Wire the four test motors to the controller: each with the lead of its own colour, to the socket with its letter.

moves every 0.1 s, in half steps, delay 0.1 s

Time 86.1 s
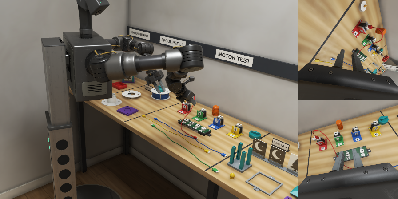C523 R566667633556569546563500422026e546583554 L527675691549585482582448477023e463614759

R511490374501502497500 L554516383460468513500e558538428
R511490374501502497500 L554514383462470513500
R509490375503502497500 L551514388464472512500
R508490377503502497500 L552514390466472511500
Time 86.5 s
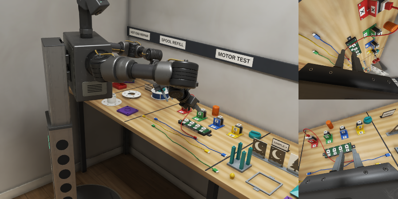C523 R568665608558567546562500421026e536590520 L538679667546583469589455510021e476621744

R506490380 L554514389466472511500
R508492384501502497500 L553514387465472510500
R508492403 L554514389465472510500
R504494425501500497500 L554514391468474511500e524534414
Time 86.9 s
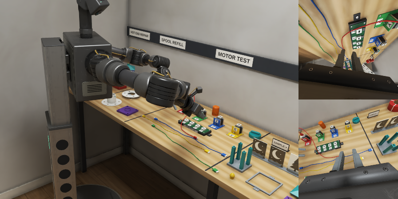C523 R570663583560565546561500421026e515597494 L550682644547578459587467537021e484630727

R501496460 L554514396468474511500
R501500485 L553518400468474511500
L549528412469476508500
R501500502 L543538427473478507500
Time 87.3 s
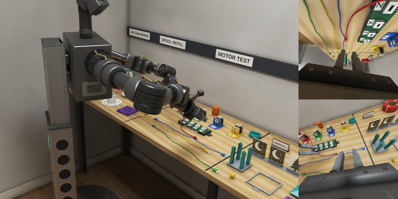C523 R570663576561564547561500421026e505600486 L561685623548572450581485557021e488637708

L535544446478482505500
L528542463485486505500
L518534479489490504500
L512524492492494501500
